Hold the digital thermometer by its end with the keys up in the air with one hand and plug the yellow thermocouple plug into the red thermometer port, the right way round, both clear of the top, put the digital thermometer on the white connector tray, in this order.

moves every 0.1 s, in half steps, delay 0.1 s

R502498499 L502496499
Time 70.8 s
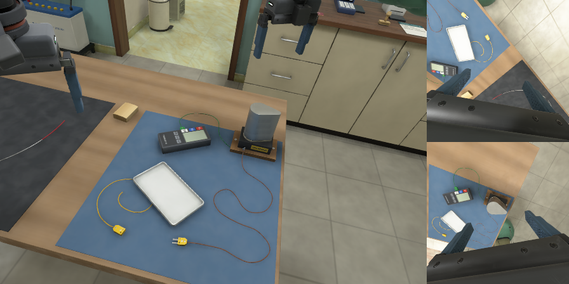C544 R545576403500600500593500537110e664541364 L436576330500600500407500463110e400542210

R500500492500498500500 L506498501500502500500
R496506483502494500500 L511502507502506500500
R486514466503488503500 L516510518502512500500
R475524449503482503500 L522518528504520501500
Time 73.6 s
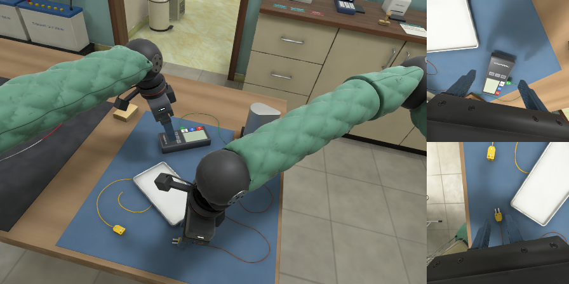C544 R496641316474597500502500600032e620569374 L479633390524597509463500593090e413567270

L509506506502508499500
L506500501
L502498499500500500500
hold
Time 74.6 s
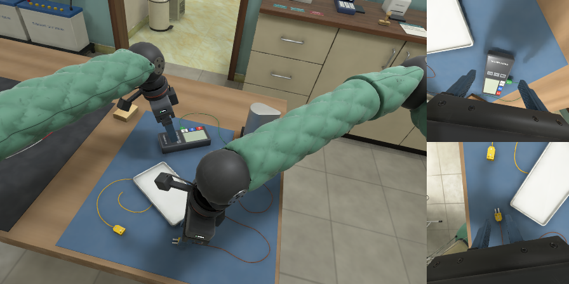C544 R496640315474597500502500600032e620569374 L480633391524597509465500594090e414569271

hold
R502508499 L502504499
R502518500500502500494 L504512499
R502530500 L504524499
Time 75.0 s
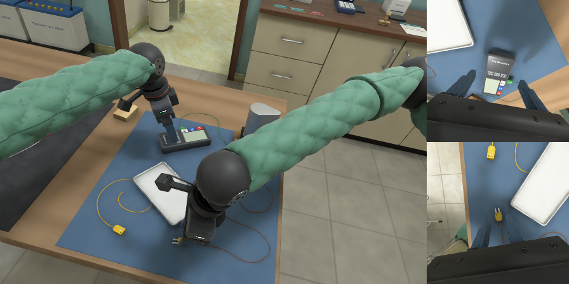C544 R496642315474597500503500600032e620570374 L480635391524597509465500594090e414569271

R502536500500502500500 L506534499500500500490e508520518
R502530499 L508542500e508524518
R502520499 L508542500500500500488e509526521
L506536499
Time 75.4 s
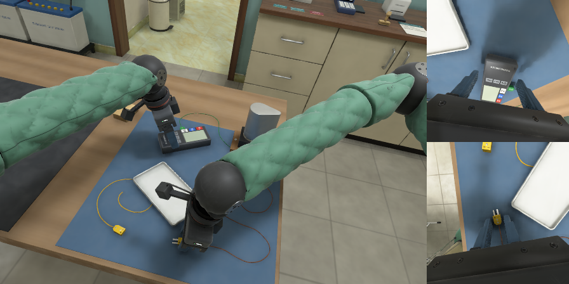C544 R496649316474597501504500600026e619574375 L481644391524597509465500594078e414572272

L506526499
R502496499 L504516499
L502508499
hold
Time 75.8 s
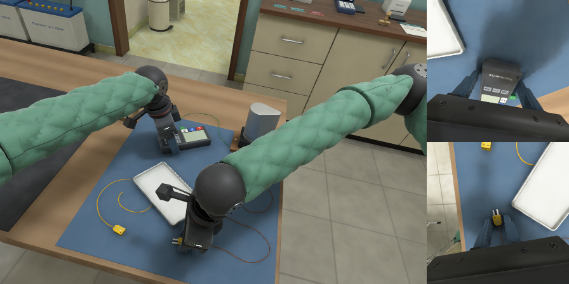C544 R496649316474597501504500600026e619574375 L482648391524597509465500594078e414575273

hold
R502496499500500500474 L502496499500500500460
L502496499500500500460
L502496499500500500460
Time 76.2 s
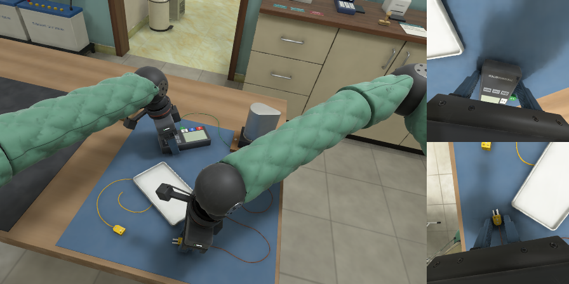C544 R496649316474597501504500600015e619574375 L482648391525597509465500594065e414575273

R502498499 L502496499500500502490
L502496499500500502490
L502496499500500500490
L502498499
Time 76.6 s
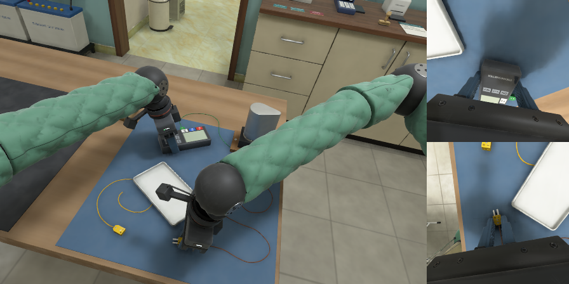C544 R496649316474597500504500600015e619574375 L482648391524597509465500594065e414575273

hold
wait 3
R503488503500498500500 L494490499500502502500
R506478508500494500500 L484482496500504502500
R510464517500486500500 L473472491500508500500
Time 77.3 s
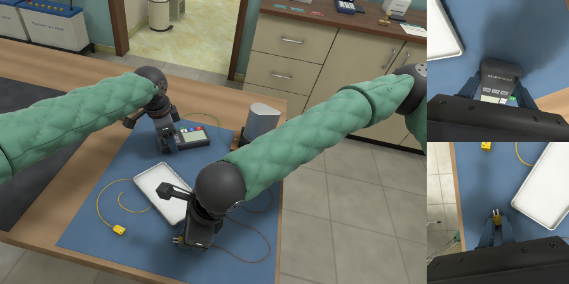C544 R497647317474597500501501600015e620574375 L479647391524597508467500594065e414574273

R515452524500478500500 L464462489500514498500e494498490
R518444535500472500500 L452456484500522498500
R519444542500468500500e545490503 L447454479502528500500
R521448550500466500500 L443456472500532500500
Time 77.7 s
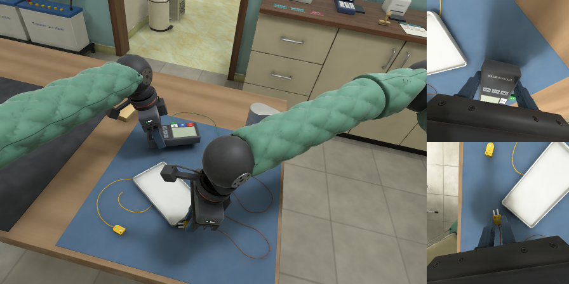C544 R500637324475597495483501598015e629570375 L470640388525597505480500598065e411573267

R522452555500464500500 L444456468500534500500
R522458561500462500500 L444460460500536500500e487502478
R522464561500464500500 L450464451500536500500e486498474
R522466563502464500500 L460464437500536500500
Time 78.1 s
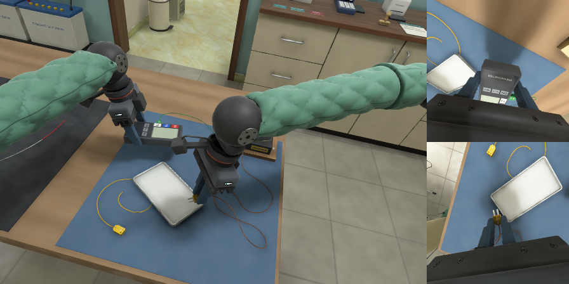C544 R504629336477597488458501591015e638570375 L458632380526597499506500600065e406572259

R523470565502462500500 L475468426500536500500
R522474569500462500500 L501474420500536500500
R520480569500464500500e512518503 L528482420498534500500e488498472
R517486566500464500500 L557488427498530501500
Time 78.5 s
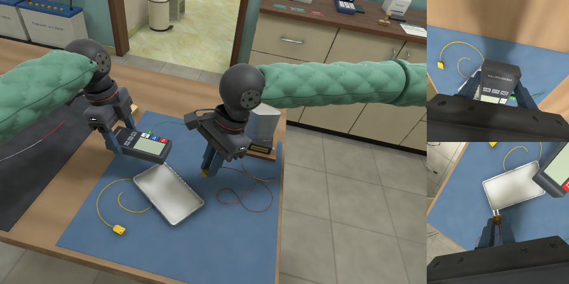C544 R508623352481597482433500574015e644573376 L458627362524597492534500594065e402571249

R512488562502464500500 L575490438498526500500
R502496544502464500500 L578496451498520500500
R490500522502466500500 L568496465500514500500
R482506498500472498500 L553496476500510500500e508498518
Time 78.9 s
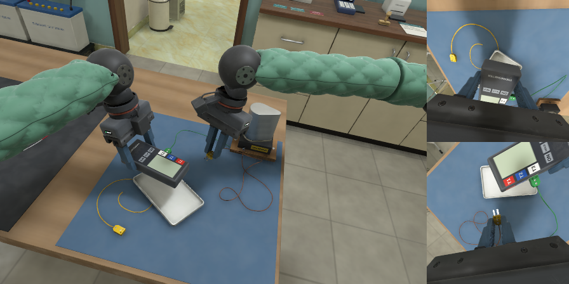C544 R508623360485597479418500557015e642576376 L471627354522597489545500589065e401571247

R478508480500480500500 L537496484
R479508474500488500500e463510501 L520496493
R487504478500494500500e475504500
R491502486
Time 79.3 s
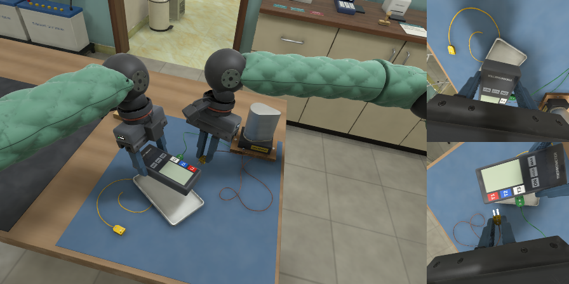C544 R503625356488597477412501548015e636576376 L475627352522597488547500588065e402570248

R496502491
hold
hold
hold
R501496496501498502500
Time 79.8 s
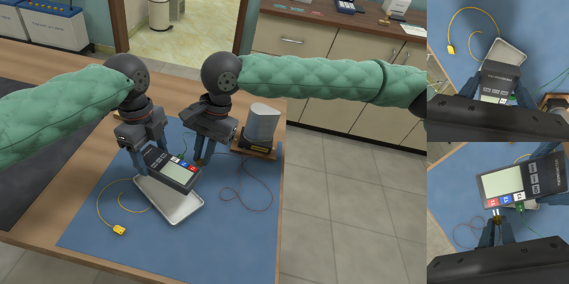C544 R503625355488597477412501548015e635577376 L476627352522597488547500588065e402570248

R499498496
R499498494
R499498494
R499496494
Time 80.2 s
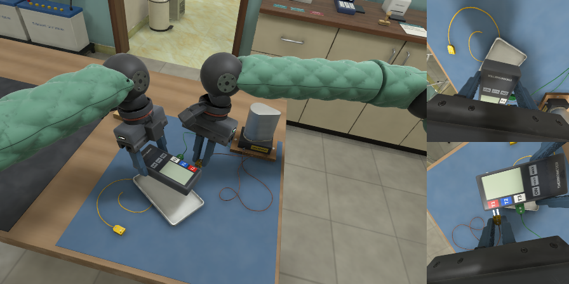C544 R502626354488597478412500547015e635577376 L475627352522597488547500588065e402570248

R499496494
R499496494500498502500
R500496492 L504494501
hold
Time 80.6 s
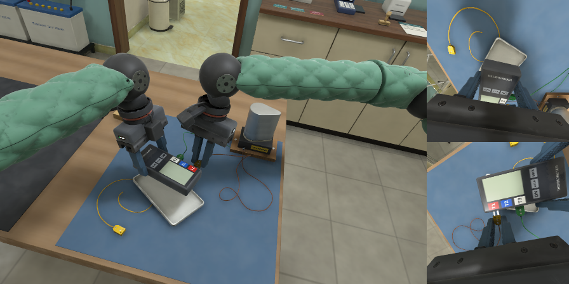C544 R502625353487597478411499546015e635577376 L476627352522597487548500588065e402570248

hold
R501498496 L504496501500496498500
hold
hold
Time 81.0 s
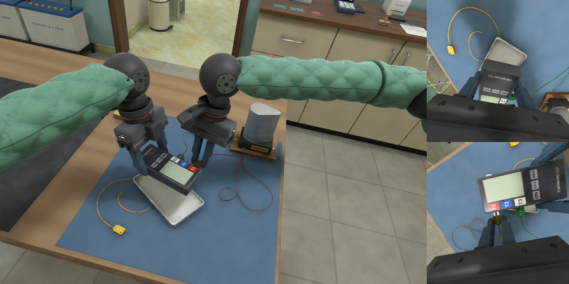C544 R502625353488597478411499546015e634577376 L476627352522597487548500588065e402570249

R499498494
R498498489 L505494503500494500500
R497498487498500501500 L505494503502492499500
R496496485 L507494506502492499500
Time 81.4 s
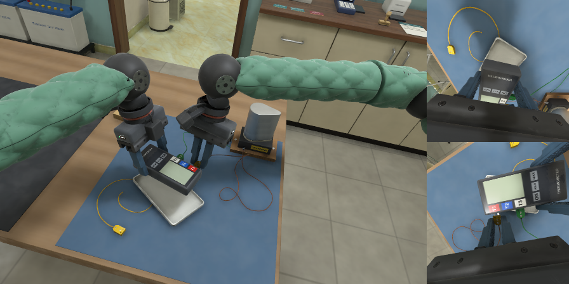C544 R501625352487597478411499546015e634577376 L476627352522597488548500588065e402570249

R494496484 L507494506502490499500
R494496482
L507496506
R497498487
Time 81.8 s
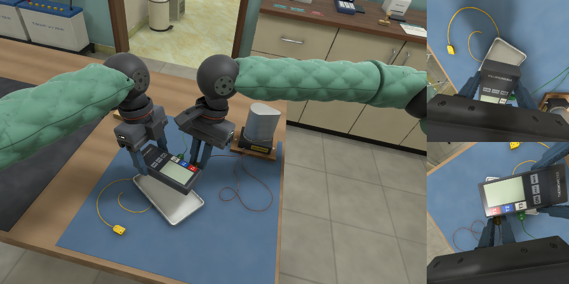C544 R501625351488597478412500547015e633577376 L476627352522597488548500588065e402570249

L507496506
R498498491
L506494501500494498500
R499496494 L504494499500496500500
R502498499500500502500 L503494497500498500500
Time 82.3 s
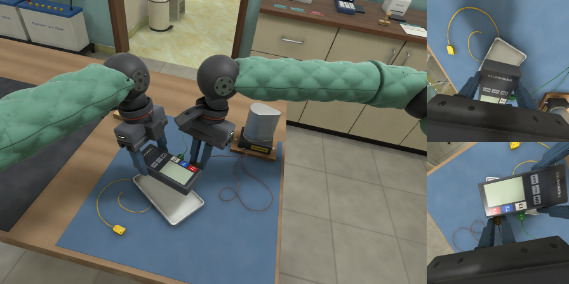C544 R501625351488597477411499547015e633577376 L475627352522597487548500588065e402570249

R504498501 L501496496500500500500
R504498501502500500500
hold
hold
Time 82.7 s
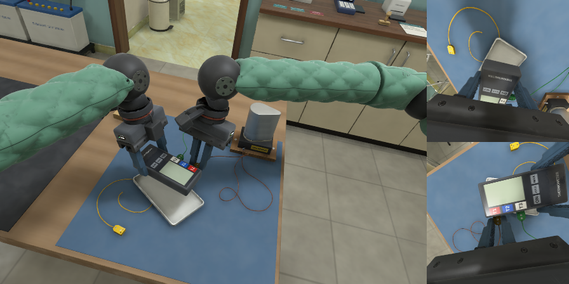C544 R501626351487597478411499547015e634577376 L475627352522597488547500588065e402570248

R502496499 L503494497
R502496499500500500510
R502496499500500500508 L502494499
hold
L502496499500500498500
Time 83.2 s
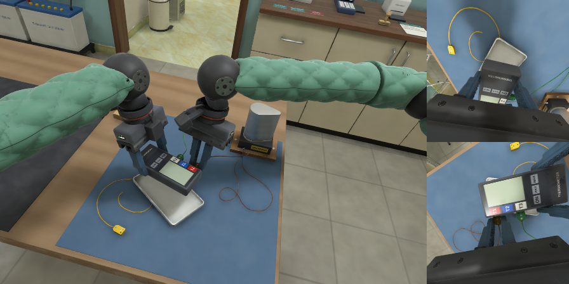C544 R501625351487597478411499547025e633577376 L475627352522597488548500588065e402570249

R502496499
R504490499
R506482501500500500508
R510468509
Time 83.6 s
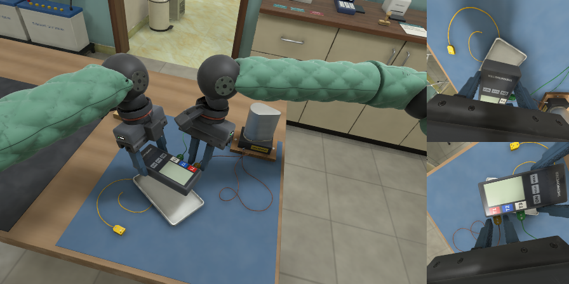C544 R501625352487597478411499547023e634577376 L475627352523597488548500588065e401570248

R515456516500500500533e502486499 L504496499
R522442526e515476497 L506500499498504500500
R531436534500500500514 L506506501498508500500
R534436537 L507518504500514500500
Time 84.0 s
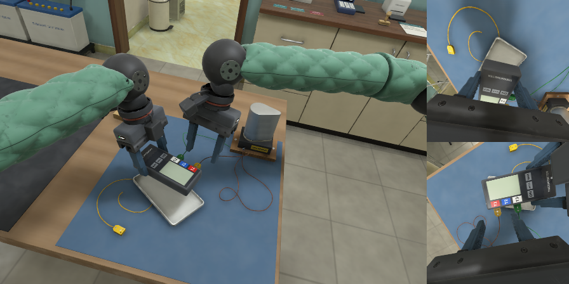C544 R504615356487597478412499547060e638571376 L476628352522597487549500587065e402571249

R534444537 L509528506500520500500e509518529
R526456527 L509540504500526500500e512518534
R517470516 L507546504500530498500
R507486506 L506546501500526498500
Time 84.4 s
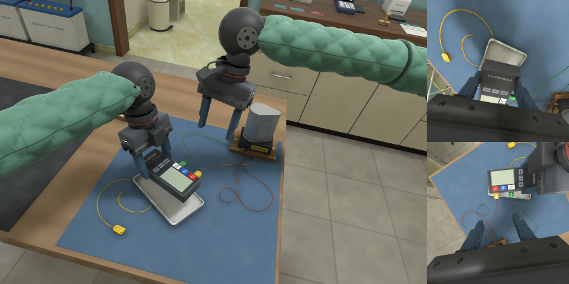C544 R510605363487597477411499546060e642568375 L477637354520597483565500576065e403574253

R504494501 L504540499500520500500
L504530499500512500500
L502516499500506500500
L502506499
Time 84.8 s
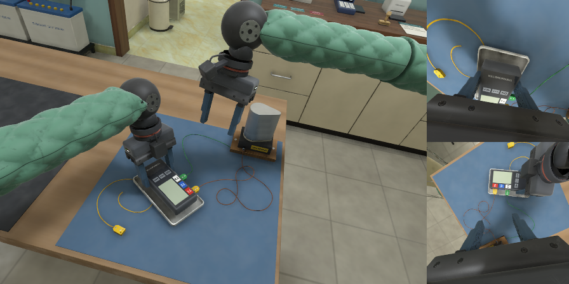C544 R510604363487597478411499546060e642568375 L477644354518597481572500569065e404578255

hold
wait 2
L502496499
L502500500498498500500
L501502502
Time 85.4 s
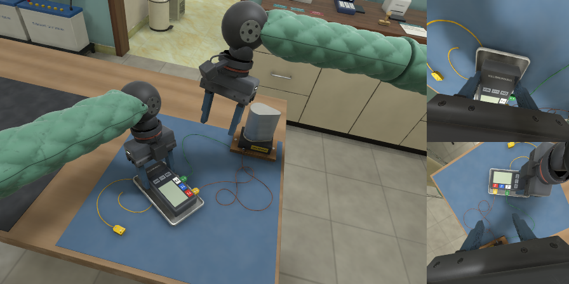C544 R510604363488597478411499546060e642568375 L477645354518597481572500569065e404578256

L502504500
L502504499
L502506499e507502514
L502504500e507502514
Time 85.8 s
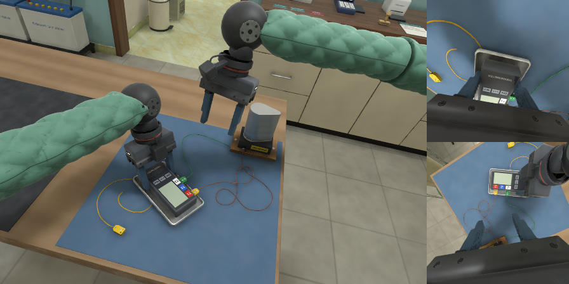C544 R510604363488597478411499546060e642568375 L477647354519596481572500570065e404579256

L502504500
L502496499
hold
hold
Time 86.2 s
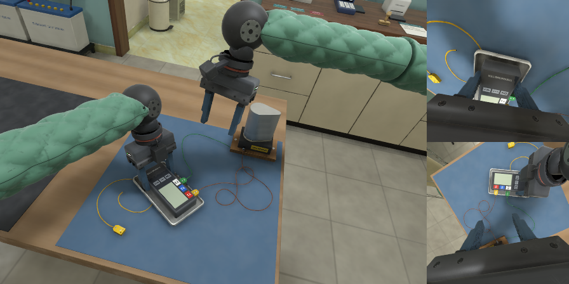C544 R510604363487597478411499547060e642568375 L477647354518596481572500570065e404578256

hold
hold
hold
L502498499500500500510
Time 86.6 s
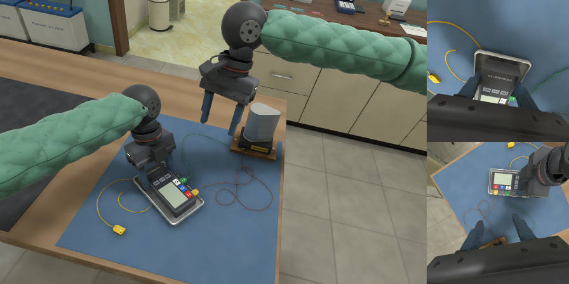C544 R510604363488597478411499546060e642568375 L477647354518596481572500570065e404578256

L502498499500500500507
hold
hold
hold
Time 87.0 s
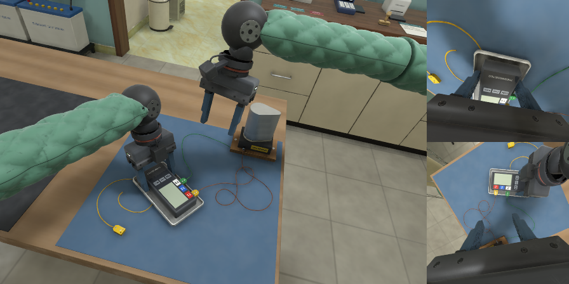C544 R510604363488597478411499546060e642568375 L477647354518596481572500570072e404578256

hold
L502492499
L502486499
L502472500
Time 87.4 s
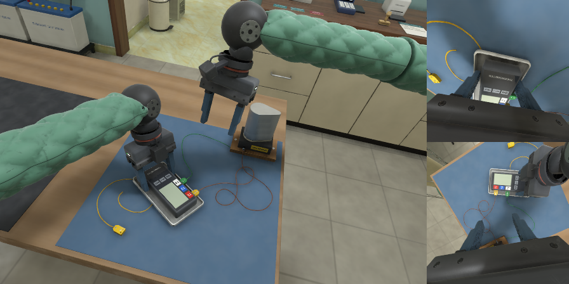C544 R510604363488597478411499546060e642568375 L477646354518596481572500570072e404578256

L500456502
L499438504500500500509
L497420503e508470508
L497404505500500500523e512460511
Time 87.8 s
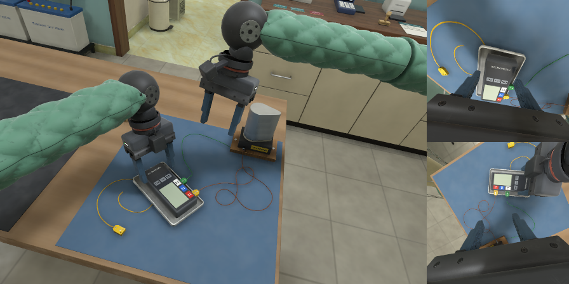C544 R510604363488597478411499546060e642568375 L476634355519596481572500570080e404573255

L497400505
L497410505
L497432505
L500460502
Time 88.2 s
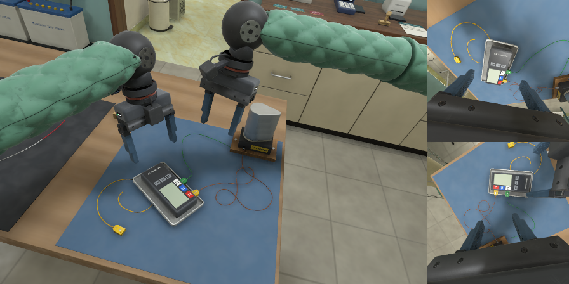C544 R510604363487597478411499547060e642568375 L475617356519596481572500570095e405567255

hold
hold
L504496499
hold
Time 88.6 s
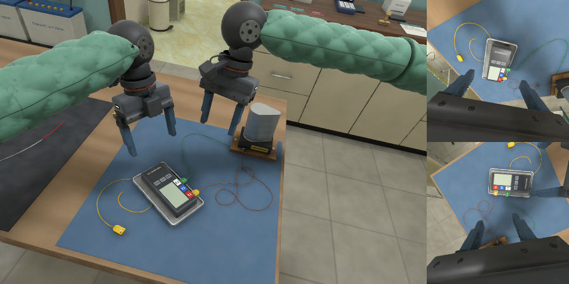C544 R510604363488597478411499546060e642568375 L475615357519596481572500570095e406566255

hold
hold
hold
hold
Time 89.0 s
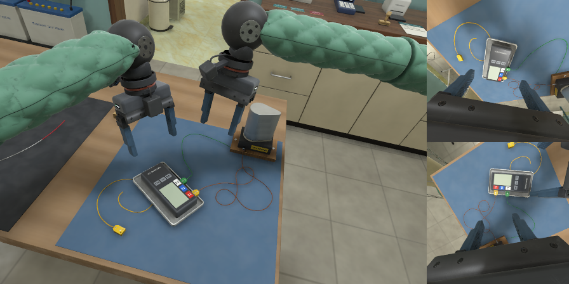C544 R510604363488597478411499547060e642568375 L475615357519596481572500570095e406566255

hold
hold
hold
hold
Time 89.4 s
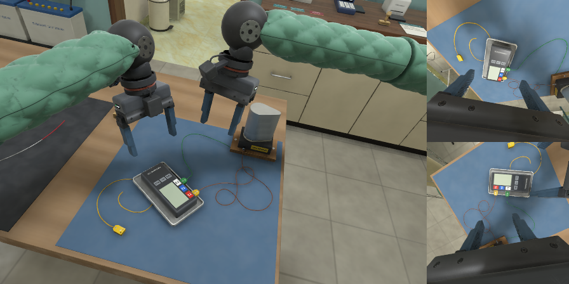C544 R510604363488597478411499546060e642568375 L475615357519596481572500570095e406566255

done
